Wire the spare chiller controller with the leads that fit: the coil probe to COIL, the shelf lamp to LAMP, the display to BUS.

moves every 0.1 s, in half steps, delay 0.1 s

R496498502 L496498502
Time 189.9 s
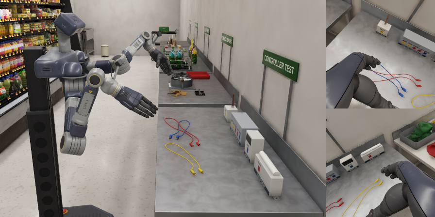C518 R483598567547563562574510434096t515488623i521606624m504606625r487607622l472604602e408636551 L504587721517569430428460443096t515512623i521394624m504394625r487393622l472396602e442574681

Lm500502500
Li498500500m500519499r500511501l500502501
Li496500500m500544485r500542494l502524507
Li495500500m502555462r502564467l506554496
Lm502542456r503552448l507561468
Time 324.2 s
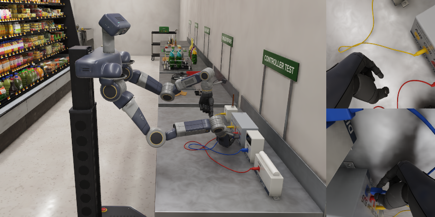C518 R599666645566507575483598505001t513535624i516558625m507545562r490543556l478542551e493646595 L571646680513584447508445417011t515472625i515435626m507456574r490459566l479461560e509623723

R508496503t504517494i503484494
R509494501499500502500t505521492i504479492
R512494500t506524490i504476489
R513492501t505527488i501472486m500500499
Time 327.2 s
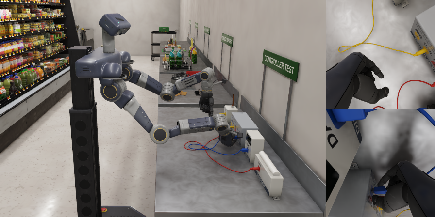C518 R602666645566511575478597505010t515529624i515565626m506543574r490540566l478539559e497642596 L571646680513584447508445417011t515472625i515435626m507456574r490459566l479461560e509624723

R478500500490498494500
R469500500485496490500
R470500502486496489500
R477500502491498492500
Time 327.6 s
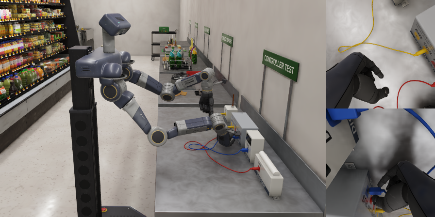C518 R598666645565514575482598498010t515529624i515564626m506543574r490540566l478539559e494645595 L572646680513584447508445417011t515472625i515435626m507456574r490459566l479461560e509624723

hold
R497498501498500499500
Rt500504500i501495500
Rt500505500
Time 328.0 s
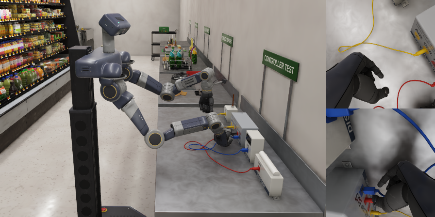C518 R595666645565515575486599493010t515529624i515564626m506543574r490540566l478539559e491647595 L571646680513584447508445417011t515472625i515435626m507456574r490459566l479461560e509623723

Rt500505500i501494500
Rt499505500i500494500
Rt500505500i500495500
Rt500505500i501494500
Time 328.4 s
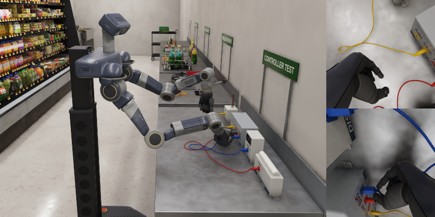C518 R595666645565515575486599493001t515534625i516558626m506543574r490540566l478539559e491647595 L571646680513584447508445417011t515472625i515435626m507456574r490459566l479461560e509623723

Rt500505500i500499500
Rt500506499i500499499
Rt501507500
Rt500508499
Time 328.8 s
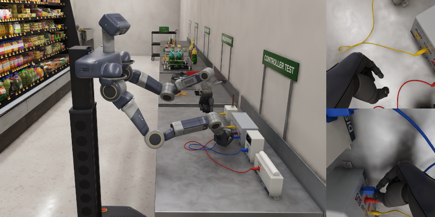C518 R595666645565515575486599493000t514538625i516558627m506543574r490540566l478539559e491647595 L571646680513584447508445417011t515472625i515435626m507456574r490459566l479461560e509623723

Rt501508499
Ri501496499
Rt502511496i502488496m500500499r500500499
Rt502518493i503481493m500500497r500500497l501500497
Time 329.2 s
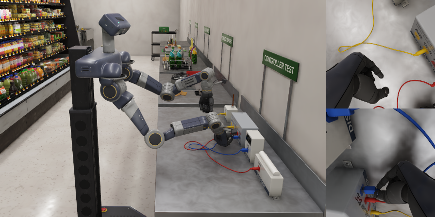C518 R595666645565514575486599493000t514540626i516559626m506543574r490540566l478539559e491647595 L571646680513584447508445417011t515472625i515435626m507456574r490459566l479461560e509623723

Rt503523490i504476490
Rt502516494i503483494m500500497r500500497
Rt502511496i502489496m500500497r500500497l501501498
Rm500500497l501501498
Rm500500497r500500497l500500498
Rm500500497l500500498
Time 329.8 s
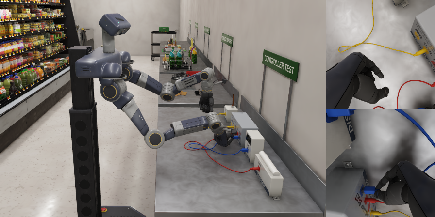C518 R595666645565515575486599493000t514541625i516557626m506544569r490540561l479540555e491647595 L572646680513584447508445417011t515472625i515435626m507456574r490459566l479461560e509623723

Rm500500497r500501497l500500498
hold
Rm500500497r500501498l500501498
R499498502
R502496504m500501497r500501498
R507492504
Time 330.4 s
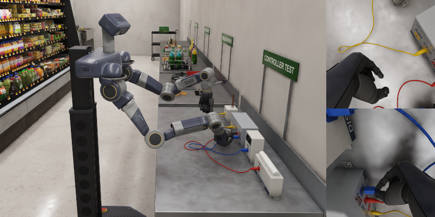C518 R595666645565515575486599493000t513541625i516557626m506544564r490541557l478541552e491647595 L571646680513584447508445417011t515472625i515435626m507456574r490459566l479461560e509623723

R511490505t503513496i502488496r500501499l500501499
R513492501t503514495i502485495r500501499
R514492500t504516494i503483494
R519490500t504517493i503481493
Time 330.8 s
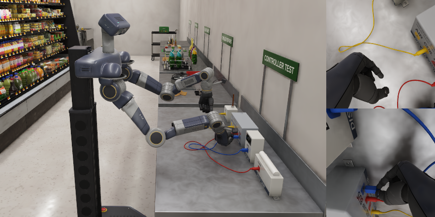C518 R596666646564515575485599493000t512542624i516559626m506545563r490543556l478542551e493646595 L571646680513584447508445417011t515472625i515435626m507456574r490459566l479461560e509623723

R522490500t505519493i504478492
R524488499t506520492i505476491
R526488500i504476490
R523488501
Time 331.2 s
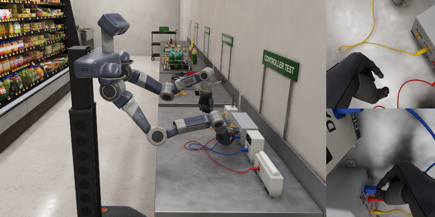C518 R598665645564516575484598492000t511543624i515559626m506545563r490543556l478542551e494644595 L571646680513584447508446417011t515472625i515435626m507456574r490459566l479461560e509623723

hold
hold
hold
hold
R517492499500502496500
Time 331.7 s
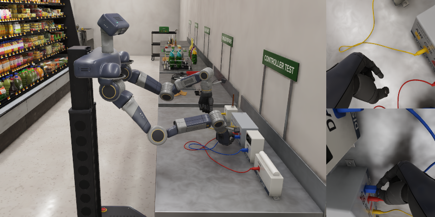C518 R598665646563517576483598492000t512544624i517559626m506545563r490543556l478542551e495644596 L571646680513584447508445417011t515472625i515435626m507456574r490459566l479461560e510623723

R510494499e504496493
R504496500499500497500t504512495i501483493m500500502r500499502l500499501
R500498500501500498500t503497499i500496498m500498507r500499504l501498505
R500498500501500498500t502487500i498505499m500499507r500498508l501499506
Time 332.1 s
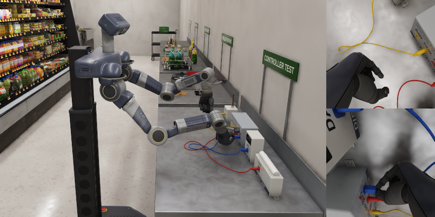C518 R597665646563517576483598492000t512542624i516558626m506545564r490542557l478541551e495644594 L572646680513584447508446417011t515472625i515435626m507456574r490459566l479461560e510623723

Rt503486500i499508500r500499505l501498507
Rt503487500i498508500m500500502
Rt501494500m500500502r500500502
Rt500499500i500501500m500500502l500500501
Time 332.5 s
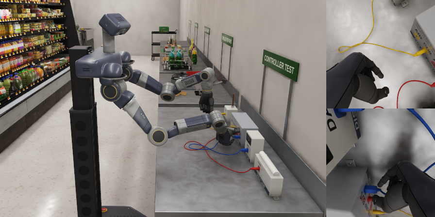C518 R598665646563517576483598492012t515528624i515565625m506543570r490541563l479539559e495644594 L572646681513584447508445417011t515472625i515435626m507456574r490459566l479461560e510623723

Rt499502500m500500502r500500502l500500501
Ri500499500m500500502r500500502
Rm500500502
R488494490m500500502
R472486473
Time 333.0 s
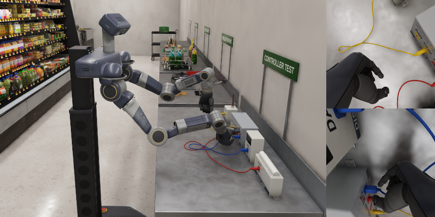C518 R597665645563516576483598492011t515529624i515565625m506543573r490540566l479539560e495644594 L572646680513584447508445417011t515472625i515435626m507456574r490459566l479461560e509623723

R454476464493494503500
R440466464485482509500
R434462477475472513500t500491500i500509500
R434464491468466513500t500482500i500517500
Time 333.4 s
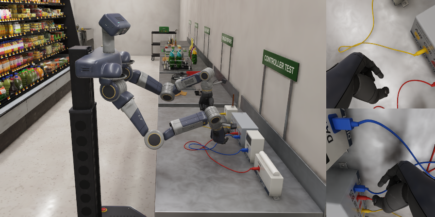C518 R586660638555525579480597483011t515529624i515565625m507543574r490541566l479539560e491646590 L571646680513584447508445417011t515472625i515435626m507456574r490459566l479461560e509623723

R439464499464464512500t500475500i500524500
R442466501462462511500t500473500i500526500
R448468503460462510500t500475499i500523499e538454489
R455470504461462506500i500515498
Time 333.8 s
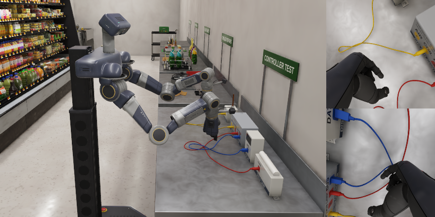C518 R572654637530551580481586452054t515500625i515595626m506543574r490541566l479539560e496640587 L572646680513584447508445417011t515472625i515435626m507456574r490459566l479461560e509623723

R460472503461462501500i500507498
R462474504461462499500e530452491
R463476505464464496500e528444478
R466478505468468494500e523446475
